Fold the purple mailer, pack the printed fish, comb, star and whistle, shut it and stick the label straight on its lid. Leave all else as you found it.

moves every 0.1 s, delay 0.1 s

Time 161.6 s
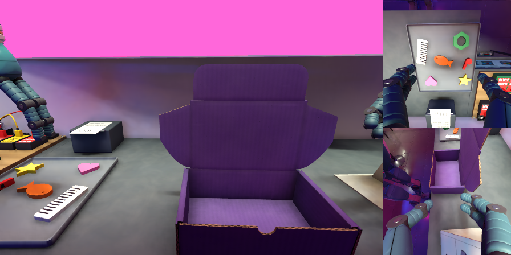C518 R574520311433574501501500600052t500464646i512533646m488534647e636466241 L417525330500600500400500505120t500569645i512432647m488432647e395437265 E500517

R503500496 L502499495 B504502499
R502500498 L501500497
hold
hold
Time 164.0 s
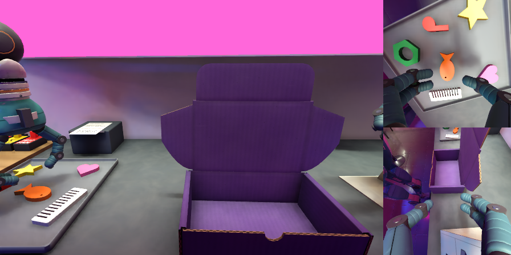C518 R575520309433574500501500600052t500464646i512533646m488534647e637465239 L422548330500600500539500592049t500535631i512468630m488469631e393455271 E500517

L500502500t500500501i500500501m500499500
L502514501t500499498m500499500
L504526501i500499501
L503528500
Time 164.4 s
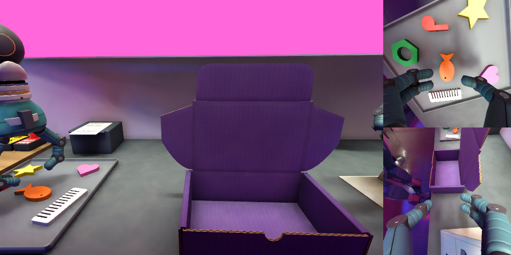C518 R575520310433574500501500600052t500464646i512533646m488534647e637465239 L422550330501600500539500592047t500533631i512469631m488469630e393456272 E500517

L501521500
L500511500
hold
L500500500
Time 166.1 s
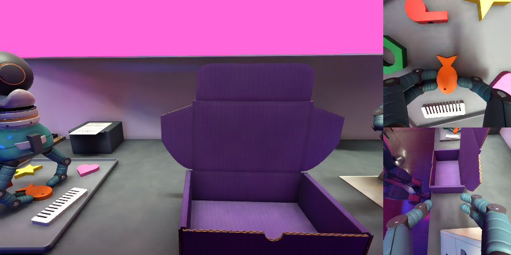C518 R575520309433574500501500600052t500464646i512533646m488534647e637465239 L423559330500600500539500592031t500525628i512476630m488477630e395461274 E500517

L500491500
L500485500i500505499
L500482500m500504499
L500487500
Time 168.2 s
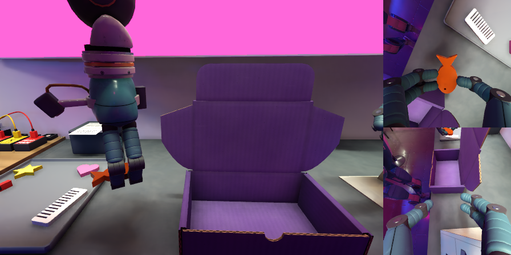C518 R575520309433575500501500600052t500464646i512533646m488534647e637465239 L477538314497600505448494585030t500524629i512477630m488477630e423440282 E500517

L556500497502463500500
L555500501502462500500
L554502503502462500500
L548512504502465500500
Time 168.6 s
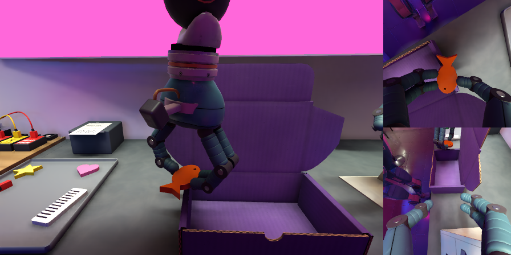C518 R575520309433575500501500600052t500464646i512533646m488534647e637465239 L502538312494600506411492545030t500524629i512477630m488477630e447440285 E500517

L540524503502471499500
L524536502502483499500
L508541501501494500500
L500536500
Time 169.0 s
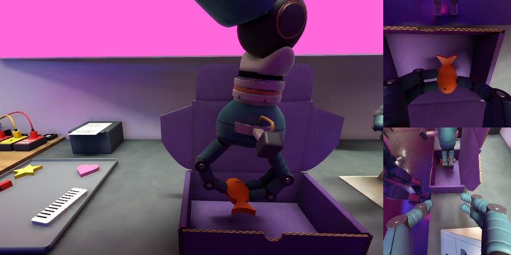C518 R575520309433575500501500600052t500464646i512533646m488534647e637465239 L518548314491599505401491505030t500524629i512477630m488477630e466450285 E500517

L499526500
L500513500
hold
L500500500
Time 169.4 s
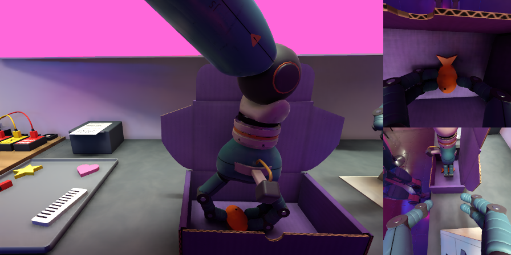C518 R575520309433575500501500600052t500464646i512533646m488534647e637465239 L519559314491599505401491504030t500524629i512477630m488477630e469458285 E500517

hold
Lt500496499i500504499m500503500
L500499500t500499500i500501500m500501500
L500498500t500501500i500499500m500499500
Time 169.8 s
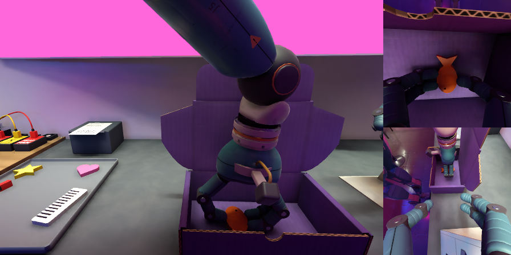C518 R575520309433574500501500600052t500464646i512533646m488534647e637465239 L519559314491599505401491505030t500525629i512477630m488477631e469458285 E500517

L500497500t500502500i500498500m500498500
L500495500t500503500i500496500m500496500
L500481498t500504500i500496500m500495500
L498466495i500496500
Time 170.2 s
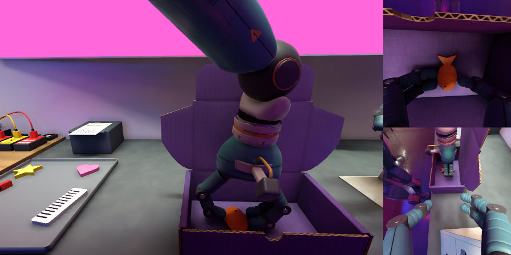C518 R575520309433574500501500600052t500464646i512533646m488534647e637465239 L519557314491599505401491505036t500527630i512474631m488474631e468457285 E500517

L490455493i500497500
L479453492
L460467494t500501500m500499500
L444485495
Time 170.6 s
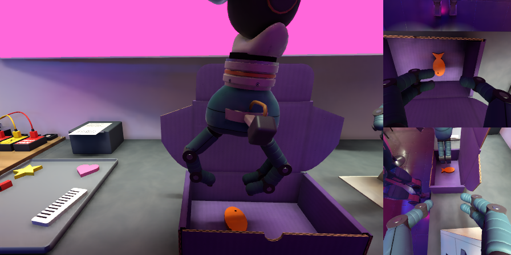C518 R575520309433574500501500600052t500464646i512533646m488534647e637465239 L512538311492599506400491505042t500530630i512471631m488471631e461442284 E500517

L438497498
L437499501499501499500e450486495
L437502507498503498500
L438505512498505498500
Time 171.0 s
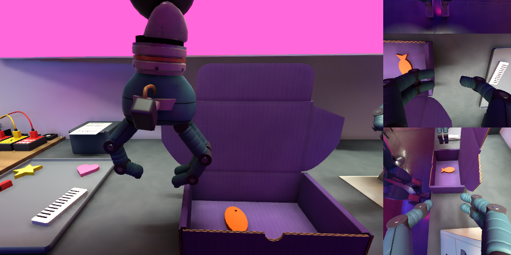C518 R575520309433574500501500600052t500464646i512533646m488534647e637465239 L485536310493600505400493506043t500531630i512471631m488471631e440433282 E500517

L439507515498506498500
L440508517498507498500
L442512516498507498500
L446517515498506498500
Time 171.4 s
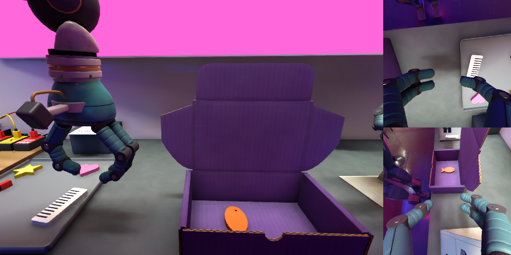C518 R575520309433574500501500600052t500464646i512533646m488534647e637465239 L458540316497600502401497516043t500531630i512471631m488471631e416436278 E500517

L456520513498505498500
L468519509499503498500
L484511505
L495503502
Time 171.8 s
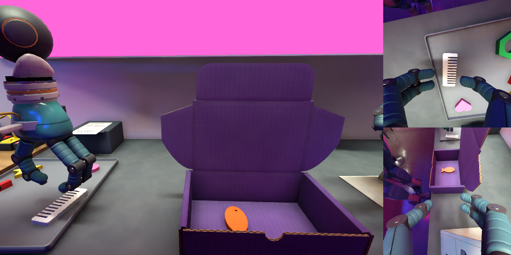C518 R575520309433574500501500600052t500464646i512533646m488534647e637465239 L441548320501600500402501522043t500531630i512471631m488471631e403444275 E500517

hold
hold
hold
hold
L500504501t500490500i500508500m500509500
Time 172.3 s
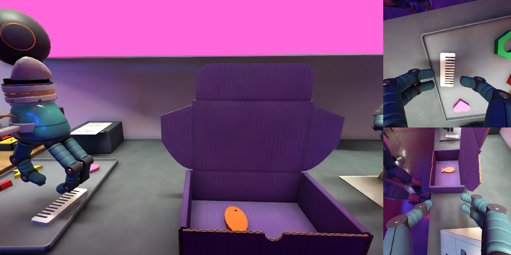C518 R575520309433574500501500600052t500464646i512533646m488534647e637465239 L441548321500600500402500522043t500531630i512471631m488471631e403445275 E500517

L501509502t500487500i500512500m500512500
L501512502i500512500m500512500
L500512502t500493500i500505500m500505500
L500512501t500496500i500505500m500505500
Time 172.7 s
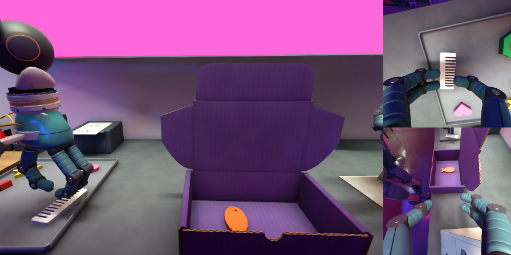C518 R575520309433574500501500600052t500464646i512533646m488534647e637465239 L441552321500600500402500522020t500519630i512482631m488482631e403447276 E500517

L500511501t500505499i500502499m500502499
L500510500t500502500i500503500m500503500
L500508500t500501500i500501500m500501500
L500506500t500497499i500502499m500502499
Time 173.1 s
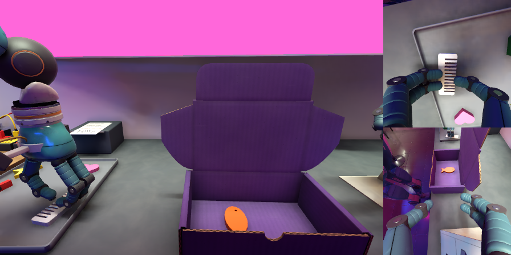C518 R575520309433574500501500600052t500464646i512533646m488534647e637465239 L441556322500600500402500522018t500520630i512485630m488485631e404450278 E500517

L500505500500501500500t500499500i500501500m500501500
L500505500t500497498i500502499m500502499
L500504500t500498500i500500501m500500501
L500504500t500498500i500501500m500501500
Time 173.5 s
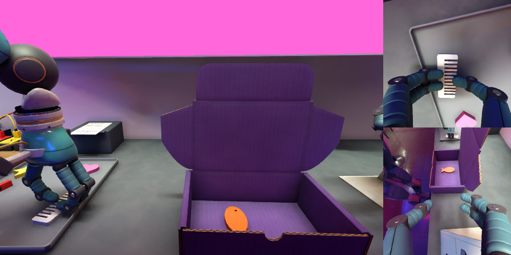C518 R575520310433574500501500600052t500464646i512533646m488534647e637465239 L441558322500600500403500522013t500517628i512486630m488487630e405451278 E500517

Lt500497500i500502500m500502500
Lt500497499i500503499m500502499
L499504499i500502500m500501500
Lt500500501i500499501m500499501
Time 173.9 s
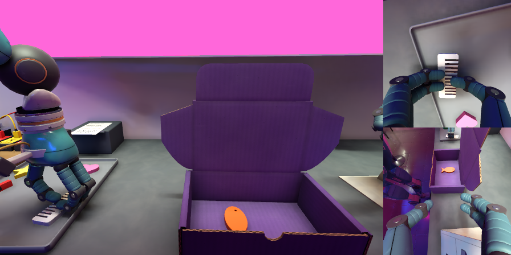C518 R575520309433574500501500600052t500464646i512533646m488534647e637465239 L441558322500600501403500523008t500513627i512489629m488489629e405451279 E500517

hold
L497503500m500498502
L494503501i500498502
L490503502t500502502i500498502
L488503503
L487504503i500498501m500498501
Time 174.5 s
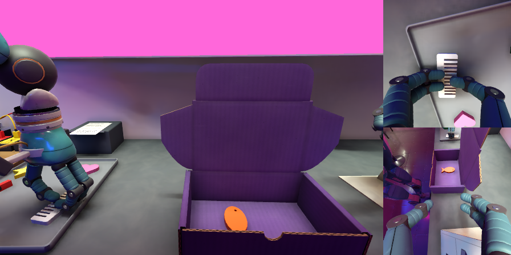C518 R575520309433574500501500600052t500464646i512533646m488534647e637465240 L439558323500600501403500523008t500513628i512488629m488488629e404452278 E500517

L487504504
L487504503
L491504502
hold
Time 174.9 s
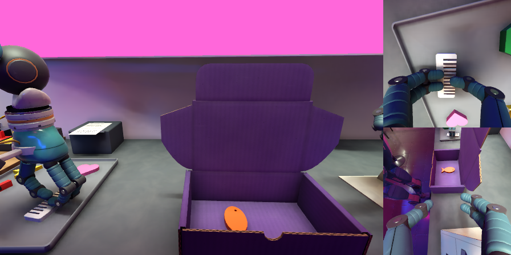C518 R575520310433574500501500600052t500464646i512533646m488534647e637465240 L435558324501600501403500523010t500513628i512487629m488487629e402453277 E500517

hold
hold
L499491499t500503501i500498501m500498501e501492498
L499479498t500509502i500492502m500492502e499484495
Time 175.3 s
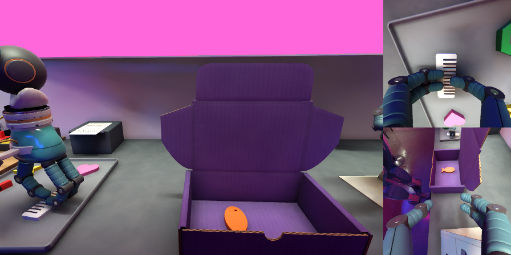C518 R575520310433574500501500600052t500464646i512533646m488534647e637465239 L434558325500600500403500523010t500514628i512486629m488486629e401453277 E500517

L504473497t500514502i500487501m500487501
L506479493t500514501i500487501m500487501
L505487496i500491500m500491500
L502496498
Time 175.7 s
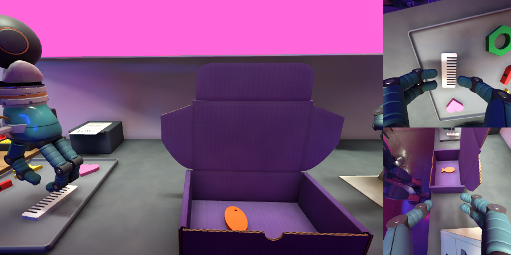C518 R575520309433574500501500600052t500464646i512533646m488534647e637465239 L436548323500600501403500522037t500528630i512474631m488474631e401446274 E500517

hold
hold
L497514501
L495527502
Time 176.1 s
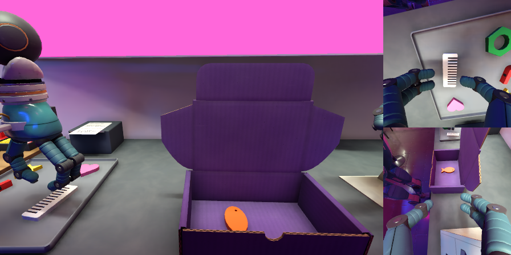C518 R575520309433574500501500600052t500464646i512533646m488534647e637465239 L436548323500600500403500522042t500531630i512471631m488471631e401445274 E500517

L496529501
L498521501
L499512500
hold
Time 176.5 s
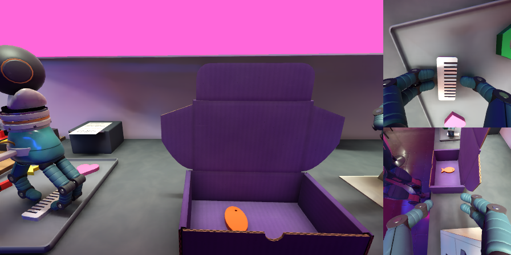C518 R575520309433574500501500600052t500464646i512533646m488534647e637465239 L434559323500600500403500522043t500531630i512471631m488471631e402452277 E500517

hold
hold
Lt500493500i500505500m500505500
hold
Li500505500m500505500
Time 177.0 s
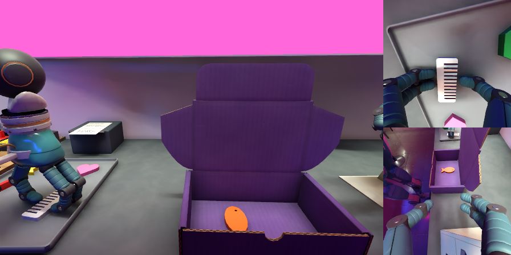C518 R575520310433574500501500600052t500464646i512533646m488534647e637465239 L434559323500600500403500522037t500527630i512473631m488473631e402452277 E500517

Li500505500m500505500
Lt500503500i500501500m500505500
Lt500502499m500501500
Lt500499498i500502499m500501499
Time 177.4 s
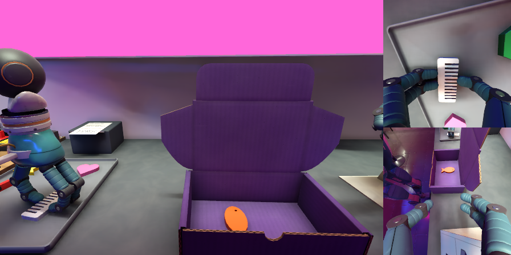C518 R575520309433574500501500600052t500464646i512533646m488534647e637465239 L434559323500600500403500522032t500526630i512476631m488478631e402452277 E500517

Lt500495497i500504498m500501498
Lm500503498
hold
L500498500t500495499i500505499m500504499
